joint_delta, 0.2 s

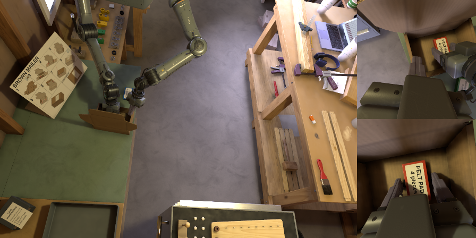R joints 32 -9 -45 48 5 -55 39, 607 40 883, 47 2 -88, 5 -100 0, 68. L joints 56 42 -81 92 -39 -33 94, 581 162 986, 50 -20 -84, -37 -93 0, 0. Torso joints 603. Base. Camera 1180 365 2238, -45 6 -89, -17 97 15

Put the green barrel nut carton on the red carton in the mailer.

R490515503567501450492500 L500500500500500500500501
